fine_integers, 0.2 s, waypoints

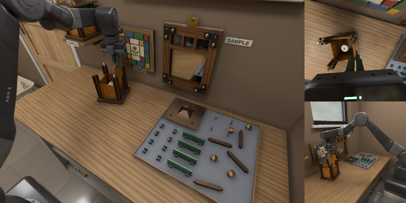R 721 186 211, 0 0 -100, 31 -95 1, 5. Base. Camera 186 -351 596, 64 40 -66, 51 -86 -3
72095,18585,21100,30979,4927,49,533,0,0,0

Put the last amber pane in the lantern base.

72109,18639,17498,30962,4907,62,34,-1,-4,0
